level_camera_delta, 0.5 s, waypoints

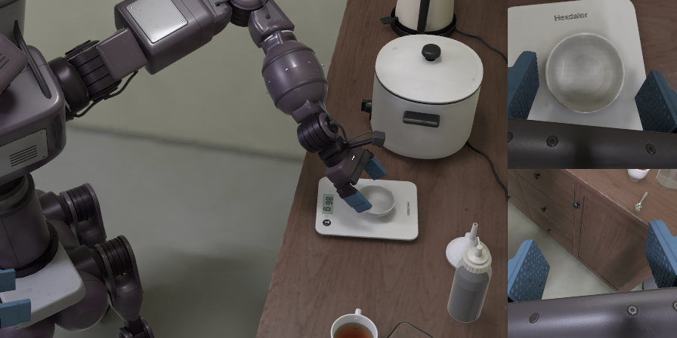R -433 1155 834, 87 29 40, 48 -30 -82, 94. L 211 1344 1233, 65 71 -29, -40 -1 -92, 94. Camera 1422, -2 72 70, 100 3 0

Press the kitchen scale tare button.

R500500500 L420496461501510500500
